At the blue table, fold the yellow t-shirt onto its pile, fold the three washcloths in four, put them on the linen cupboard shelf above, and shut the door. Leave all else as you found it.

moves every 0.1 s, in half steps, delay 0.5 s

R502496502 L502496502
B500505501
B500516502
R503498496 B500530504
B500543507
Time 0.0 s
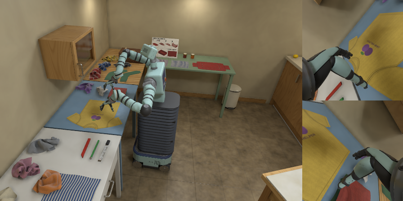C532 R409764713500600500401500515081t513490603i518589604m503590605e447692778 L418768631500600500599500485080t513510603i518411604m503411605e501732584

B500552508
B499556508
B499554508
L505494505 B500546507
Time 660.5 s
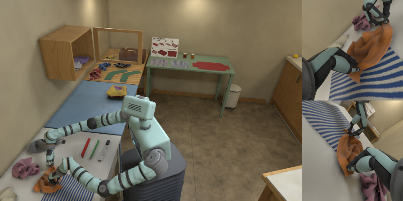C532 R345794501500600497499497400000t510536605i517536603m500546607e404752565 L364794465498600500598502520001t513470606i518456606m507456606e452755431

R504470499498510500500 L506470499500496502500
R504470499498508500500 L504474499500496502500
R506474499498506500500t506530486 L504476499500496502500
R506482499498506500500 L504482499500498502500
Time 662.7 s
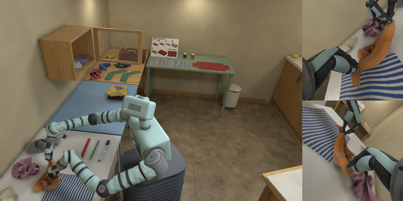C532 R346780500499600493484493402000t511537605i518537603m504547608e404748572 L365780465493600499596507527001t513470606i518456606m507455606e452752429

R496452497496508497500 L515454506503496504500e493480493
R498452498496508497500 L513454508503496504500e489468489
R498452500496508499500 L511452508503496504500e491472495
R502454502496508497500 L511454506
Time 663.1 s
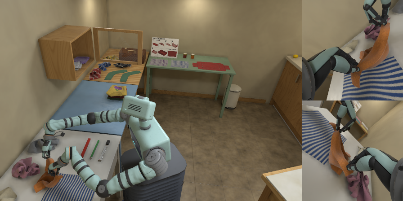C532 R343773499500600491480491403000t511537605i518537603m504547608e402745571 L367773466490599500595510529001t513470606i518456606m507455606e451751428

R506452503496510497500 L509452505502498502500
R507452507496510497500 L507452505503498504500
R511452511496510497500 L507452505
R514452514496510497500 L510452503502502502500
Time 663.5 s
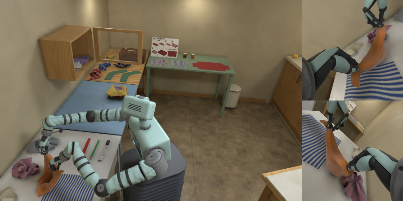C532 R342763499501599488473488404000t511537605i518537603m504547608e401741571 L370763468486599502594512532001t513470606i518456606m507455606e450747426

R516452516497510496500 L510454503501502504500
R516454518497510496500 L508454503501500504500
R516456518496510497500 L507456505502500502500e493468495
R516456518496512497500 L509458505504500503500e493466493
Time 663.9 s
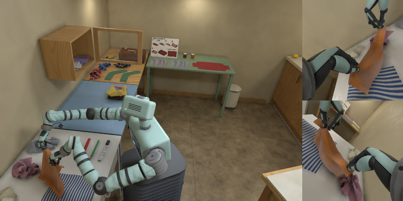C532 R342753500502599485466486407000t511537605i517537603m504547608e401736573 L371753470484599504593514533001t513470606i518456606m507455606e449743427

R518458518496514497500 L509458505502502502500
R522460519496514497500 L511460508502504502500
R524462519496516497500 L511462510e496474497
R525462522496516497500 L511462510502502502500e494470499
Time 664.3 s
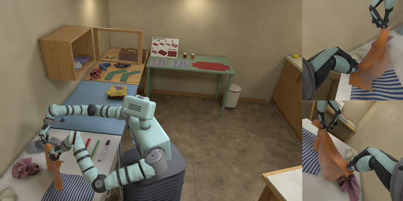C532 R345744504503598482458485410000t511537605i517537603m504547608e401732578 L372744471482598505593516533001t513470606i518456606m507455606e447740427

R525466522497514496500 L511466508
R524470519499514496500i498486492 L511468508500502502500
R520476515498512498500 L509474507
R519480511498508500500 L507480505
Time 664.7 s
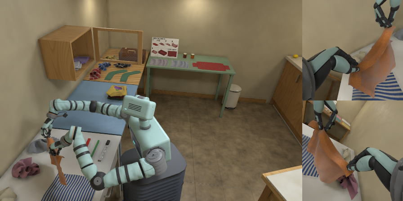C532 R349735508502598479449483416000t511537605i517536603m504547608e403728585 L373736473480598507593517532001t513470606i518456606m507455606e446734427

R513486508498506500500 L508488503502502500500
R509490505 L506490501
L504494499
hold
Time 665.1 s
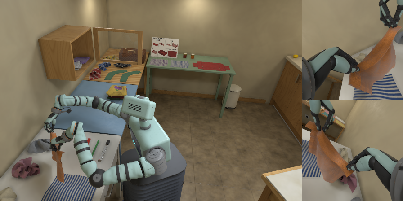C532 R353729513502597477439483423000t511537605i517536603m504547608e407724592 L375729475479598507594518530001t513470606i518456606m507455606e445728427

hold
hold
hold
hold
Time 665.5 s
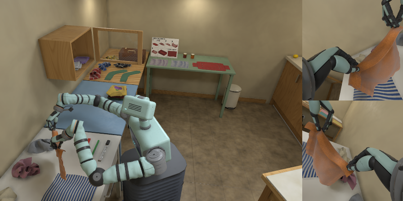C532 R355727515501597475436482425000t511537605i517536603m504547608e408722595 L375727476479597508594518530001t513470606i518456606m507455606e445727427

hold
hold
hold
hold
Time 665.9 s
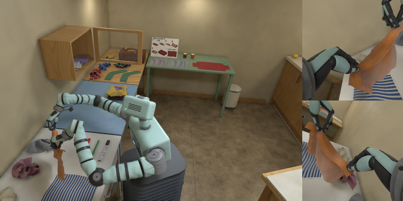C532 R355727515501597475436482425000t511537605i517536603m504547608e409722595 L375727476479597508594518530001t513470606i518456606m507455606e445727427

hold
hold
hold
hold
